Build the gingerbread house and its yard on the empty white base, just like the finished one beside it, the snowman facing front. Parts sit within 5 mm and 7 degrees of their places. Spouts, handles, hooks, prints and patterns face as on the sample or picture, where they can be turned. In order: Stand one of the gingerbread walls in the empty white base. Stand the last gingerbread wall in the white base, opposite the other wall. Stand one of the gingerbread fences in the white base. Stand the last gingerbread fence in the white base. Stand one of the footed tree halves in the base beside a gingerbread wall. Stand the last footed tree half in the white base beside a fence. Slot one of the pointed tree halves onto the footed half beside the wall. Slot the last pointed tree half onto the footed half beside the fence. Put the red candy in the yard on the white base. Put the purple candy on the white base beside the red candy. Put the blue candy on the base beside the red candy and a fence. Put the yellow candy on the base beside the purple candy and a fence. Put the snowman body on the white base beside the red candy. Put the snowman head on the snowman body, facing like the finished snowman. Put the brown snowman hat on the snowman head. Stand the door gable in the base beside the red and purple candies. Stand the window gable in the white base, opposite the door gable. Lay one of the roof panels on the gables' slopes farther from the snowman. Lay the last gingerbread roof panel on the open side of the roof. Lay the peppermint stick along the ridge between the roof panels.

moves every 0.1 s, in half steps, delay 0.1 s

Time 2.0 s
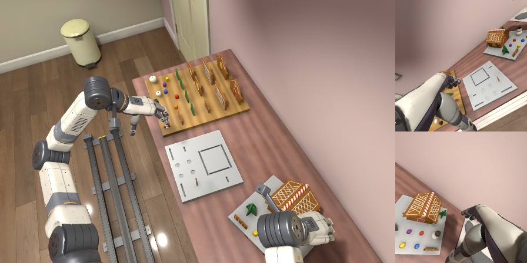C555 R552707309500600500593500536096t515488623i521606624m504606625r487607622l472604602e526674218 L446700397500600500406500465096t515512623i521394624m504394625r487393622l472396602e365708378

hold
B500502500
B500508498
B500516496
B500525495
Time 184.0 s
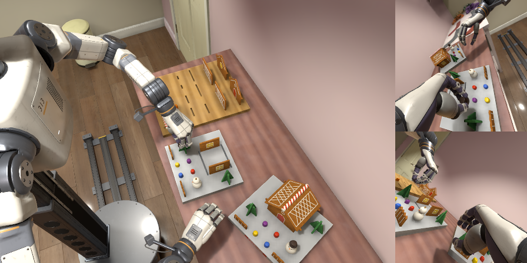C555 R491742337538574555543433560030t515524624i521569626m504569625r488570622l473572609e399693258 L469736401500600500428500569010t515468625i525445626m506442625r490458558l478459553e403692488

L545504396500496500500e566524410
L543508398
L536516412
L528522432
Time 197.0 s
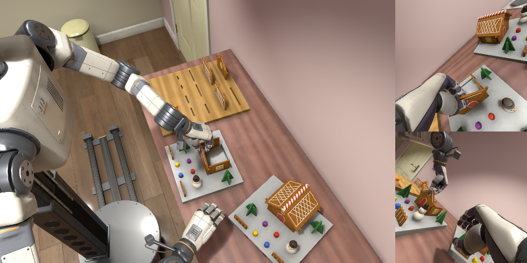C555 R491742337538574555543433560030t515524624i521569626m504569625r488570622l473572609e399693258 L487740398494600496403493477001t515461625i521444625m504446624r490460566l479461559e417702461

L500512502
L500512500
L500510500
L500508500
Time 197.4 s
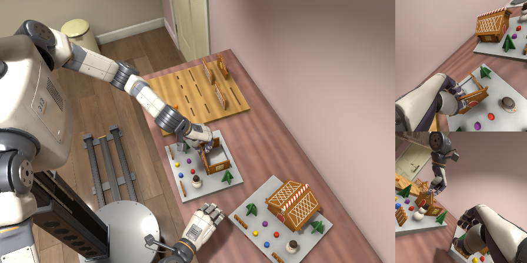C555 R491742337538574555543433560030t515524624i521569626m504569625r488570622l473572609e399693258 L487742398494600496403494477001t515461625i521444625m504446624r490460566l479461559e416703461

hold
hold
Lt499498499i500505498m501504498
L500500500t500499500i500502500m500501500
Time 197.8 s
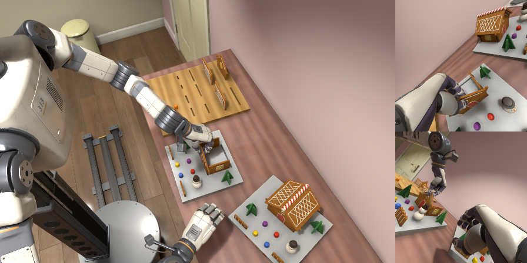C555 R491742337538574555543433560030t515524624i521569626m504569625r488570622l473572609e399693258 L487742398495600496403494477001t515461625i521444625m504446624r490460566l479461559e416703461

L500498500t500501500i500499500m500499500
L500494500t500502499i499496500m499496500
L500482500t500504499i499494500m499494500
L500466502t500511499i501489500m500489501
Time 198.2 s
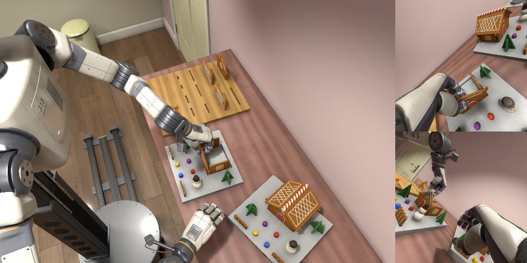C555 R491742337538574555543433560030t515524624i521569626m504569625r488570622l473572609e399693258 L487742398494600496403494477006t515464625i520442625m504443624r490460566l479461559e416703461

L503446512t500508500i502493500m502493501
L506434527i503497500e517478523
L513444561e508472547
L520460592m501499501e492470565
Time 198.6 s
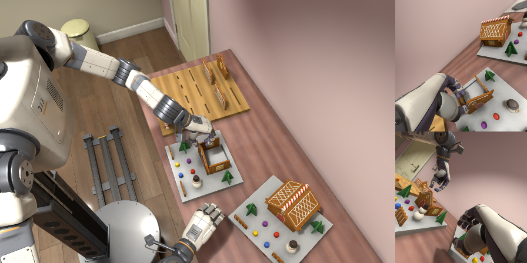C555 R491742337538574555543433560030t515524624i521569626m504569625r488570622l473572609e399693258 L488731402495600496403494477022t515472624i523435625m505435625r490460566l479461559e418700463

L523478614500498500500e475472573
L522486618502498498500t500499500e469472572
L522496618e466472569
L524498616e465470565
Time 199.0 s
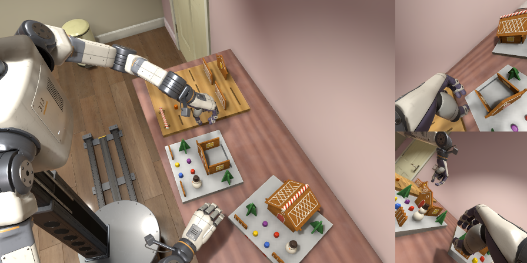C555 R491742337538574555543433560030t515524624i521569626m504569625r488570622l473572609e399693258 L492727424495600497403495476022t515472625i523435625m506434626r490460566l479461559e414695477

L526500617502500498500e466470559
L524500616e467470552
L524502616502498498500e470470548
L524500616
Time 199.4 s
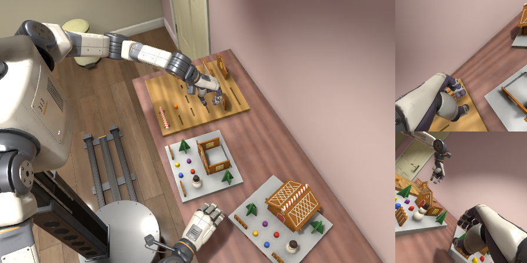C555 R491742337538574555543433560030t515524624i521569626m504569625r488570622l473572609e399693258 L497727447496600497403496476022t515472625i523435625m506434626r490460566l479461559e407689489

L524500618502498498500
L524498616
L524500616502498498500
L524500616
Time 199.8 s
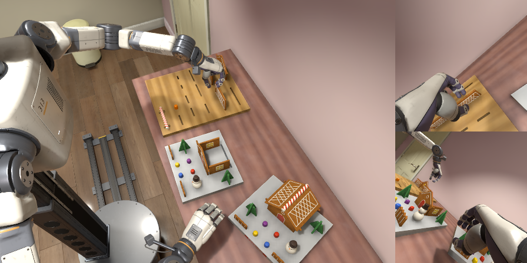C555 R491742337538574555543433560030t515524624i521569626m504569625r488570622l473572609e399693258 L501727470497600498403497475022t515472625i523435625m506434626r490460566l479461559e402683497

L524500616502500498500
L524500616502500498500
L524502616503498497500
L524502616
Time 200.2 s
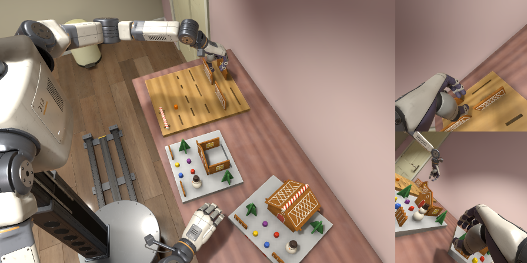C555 R491742337538574555543433560030t515524624i521569626m504569625r488570622l473572609e399693258 L506727494499600499403498474022t515472625i523435625m506434626r490460566l479461559e401678500

L524504616
L523506612502500498500
L520514598
L515522579
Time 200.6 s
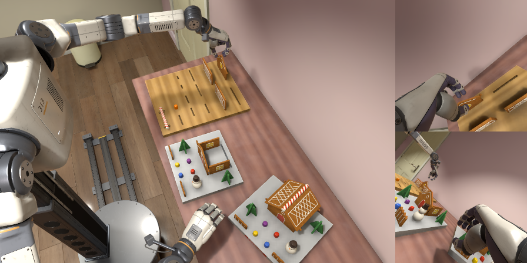C555 R491742337538574555543433560030t515524624i521569626m504569625r488570622l473572609e399693258 L510728517500600500403500474022t515472625i523435625m506434626r490460566l479461559e405675500

L510530547
L504532518
L500522502
hold
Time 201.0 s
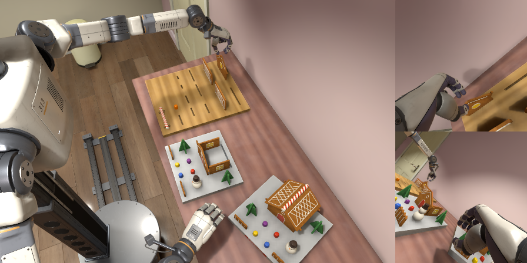C555 R491742337538574555543433560030t515524624i521569626m504569625r488570622l473572609e399693258 L512733525500600500403500474022t515472625i523435625m506434626r490460566l479461559e410675497

L500502500
hold
hold
L500520500
L500540500
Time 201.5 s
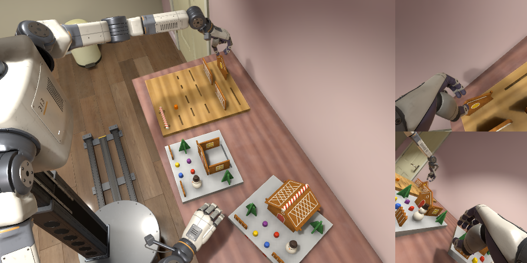C555 R491742337538574555543433560030t515524624i521569626m504569625r488570622l473572609e399693258 L512734525500600500404500474022t515472625i523435625m506434626r490460566l479461559e410676497

L500548500
L502540500
L500522500
hold
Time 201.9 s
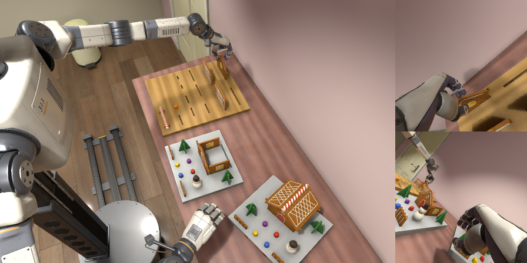C555 R491742337538574555543433560030t515524624i521569626m504569625r488570622l473572609e399693258 L512743525500600500404500474022t515472625i523435625m506434626r490460566l479461559e412678494

hold
L500500500
hold
Lt500494500i499503500m499504499
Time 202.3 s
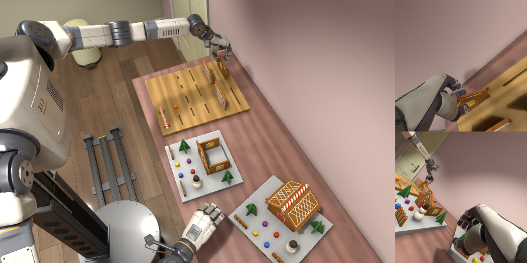C555 R491742337538574555543433560030t515524624i521569626m504569625r488570622l473572609e399693258 L512743525500600500404500474022t515472625i523435625m506434626r490460566l479461559e413678494

hold
Lt500494500i499503500m499504499
Lt501493499i499503500m499504499
Lt501493499i499503500m499504499
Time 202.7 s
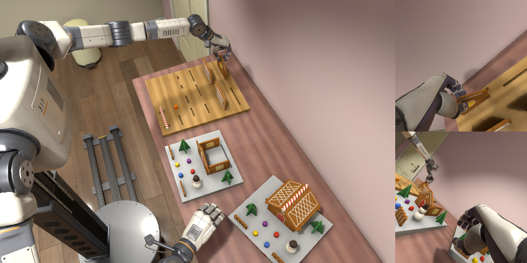C555 R491742337538574555543433560030t515524624i521569626m504569625r488570622l473572609e399693258 L512743525500600500404500474012t515465625i522438625m505438625r490460566l479461559e413678493

Lm499504499
Li500503500m500504500
Lt500498500i500504499m500504499
Lt500496499i500504499
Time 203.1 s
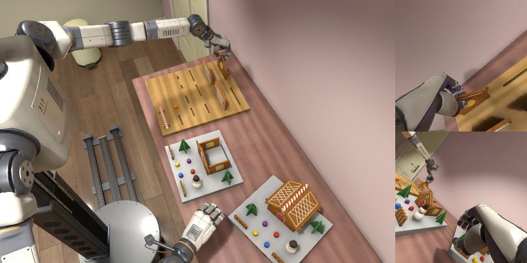C555 R491742337538574555543433560030t515524624i521569626m504569625r488570622l473572609e399693258 L512743525500600500404500474004t516461624i522441625m504443624r490460566l479461559e413678493

Lt500493499i499505499m500505499
Lt500491498
Lt499490497m501505498
Li500506498m501506497
L500498500t499493497
L500486500e496488509
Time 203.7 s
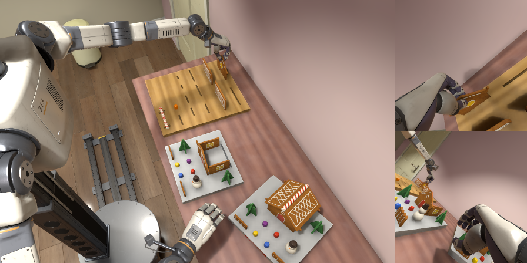C555 R491742337538574555543433560030t515524624i521569626m504569625r488570622l473572609e399693258 L512743525500600500403500474001t515460625i521443625m504444625r490460566l479461559e413678493

L500470500e493484516
L500458502
L498462500
L500474500
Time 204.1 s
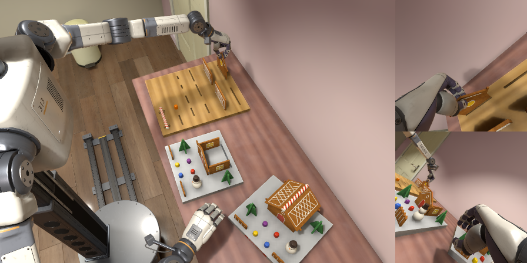C555 R491742337538574555543433560030t515524624i521569626m504569625r488570622l473572609e399693258 L512738525500600500404500474001t515461624i521444625m504445624r490460566l479461559e411676496

hold
hold
hold
hold
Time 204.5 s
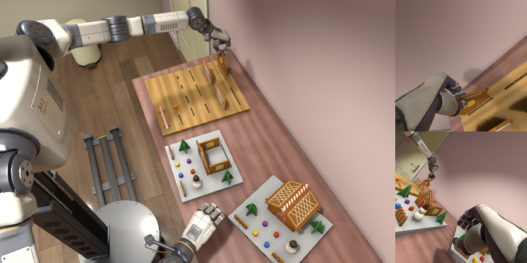C555 R491742337538574555543433560030t515524624i521569626m504569625r488570622l473572609e399693258 L512735525500600500404500474001t515461624i521444625m504445624r490460566l479461559e411675497

L499478496
L500454490
L500434473
L499430449
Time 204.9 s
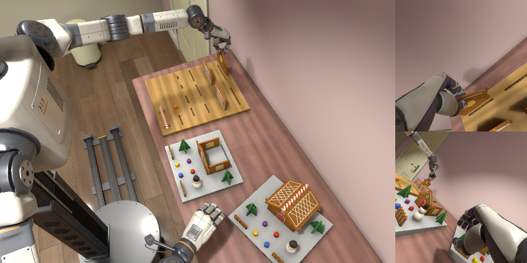C555 R491742337538574555543433560030t515524624i521569626m504569625r488570622l473572609e399693258 L512731524500600500404500474001t515461624i521444625m504445624r490460566l479461559e410674498

L498438425
L497452404
L499472392498500500500
L498484388
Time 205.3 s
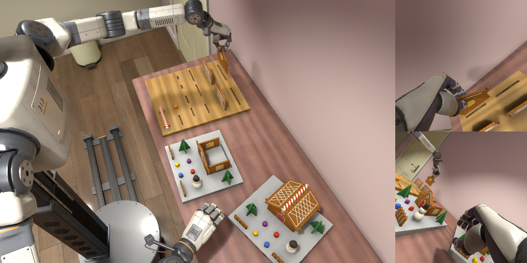C555 R491742337538574555543433560030t515524624i521569626m504569625r488570622l473572609e399693258 L512719511500600500404501474001t515461624i521444625m504445624r490460566l479461559e406672501

L500494387
L498498388e515514484
L498500388498502500500e518514482
L498498388e523516476
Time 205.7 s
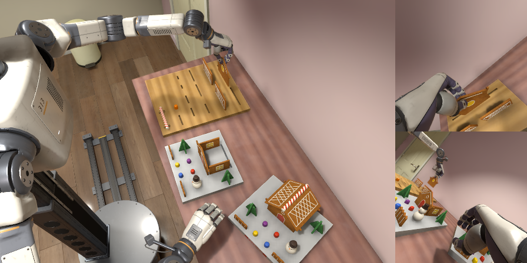C555 R491742337538574555543433560030t515524624i521569626m504569625r488570622l473572609e399693258 L512717488500600500404500473001t515461624i521444625m504445624r490460566l479461559e407676499

L499500385e528520469
L499500385498500502500
L500500387
L498500388498502500500
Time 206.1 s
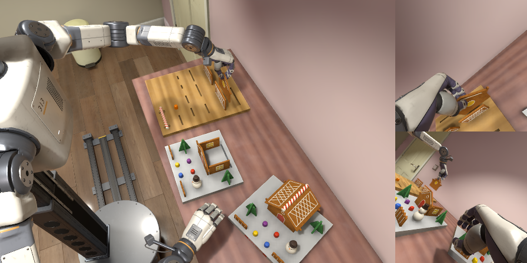C555 R491742337538574555543433560030t515524624i521569626m504569625r488570622l473572609e399693258 L512717466500600499403500474001t515461624i521444625m504445624r490460566l479461559e412679493

L498500388
L498500388
L498500388
L498502388498500500500e541514444
